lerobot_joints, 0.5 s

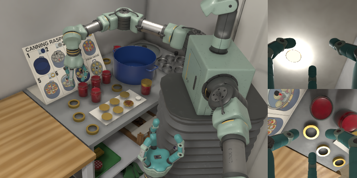R joints 97 35 -103 73 -112 100 47, 598 -256 130, 0 0 -100, -76 65 0, 57, tips 0 -37 146, 31 18 146, -32 18 146. L joints 44 77 -81 123 -4 152 -32, 299 389 394, 0 0 100, 13 -99 0, 72, tips 0 44 146, 38 -22 147, -38 -22 147. Torso joints 379. Base. Camera 441 919 926, -9 -81 -58, -100 8 6
{"right_j1.pos": 97.2, "right_j2.pos": 34.8, "right_j3.pos": -103.0, "right_j4.pos": 73.3, "right_j5.pos": -112.4, "right_j6.pos": 99.8, "right_j7.pos": 47.1, "right_grip.pos": 40, "right_thumb_x.pos": 0.0, "right_thumb_y.pos": -36.8, "right_thumb_z.pos": 146.3, "right_index_x.pos": 31.2, "right_index_y.pos": 18.0, "right_index_z.pos": 146.4, "right_middle_x.pos": -32.0, "right_middle_y.pos": 18.4, "right_middle_z.pos": 146.4, "left_j1.pos": 44.0, "left_j2.pos": 76.9, "left_j3.pos": -81.2, "left_j4.pos": 122.6, "left_j5.pos": -3.6, "left_j6.pos": 151.8, "left_j7.pos": -32.3, "left_grip.pos": 50, "left_thumb_x.pos": 0.0, "left_thumb_y.pos": 44.0, "left_thumb_z.pos": 146.4, "left_index_x.pos": 37.7, "left_index_y.pos": -21.8, "left_index_z.pos": 146.9, "left_middle_x.pos": -38.2, "left_middle_y.pos": -21.9, "left_middle_z.pos": 146.7, "t1.pos": 379.2, "forward.pos": 0.0, "left.pos": 0.0, "turn_left.pos": 0.0}

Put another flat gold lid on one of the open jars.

{"right_j1.pos": 96.7, "right_j2.pos": 40.0, "right_j3.pos": -104.6, "right_j4.pos": 107.9, "right_j5.pos": -116.8, "right_j6.pos": 93.8, "right_j7.pos": 38.7, "right_grip.pos": 43, "right_thumb_x.pos": 0.0, "right_thumb_y.pos": -38.1, "right_thumb_z.pos": 146.9, "right_index_x.pos": 33.4, "right_index_y.pos": 19.6, "right_index_z.pos": 146.8, "right_middle_x.pos": -33.6, "right_middle_y.pos": 19.6, "right_middle_z.pos": 147.0, "left_j1.pos": 44.0, "left_j2.pos": 76.9, "left_j3.pos": -81.3, "left_j4.pos": 122.5, "left_j5.pos": -3.5, "left_j6.pos": 151.7, "left_j7.pos": -32.2, "left_grip.pos": 51, "left_thumb_x.pos": 0.0, "left_thumb_y.pos": 44.2, "left_thumb_z.pos": 146.4, "left_index_x.pos": 37.6, "left_index_y.pos": -21.7, "left_index_z.pos": 147.0, "left_middle_x.pos": -37.9, "left_middle_y.pos": -21.6, "left_middle_z.pos": 146.6, "t1.pos": 379.2, "forward.pos": 0.0, "left.pos": 0.2, "turn_left.pos": 0.0}
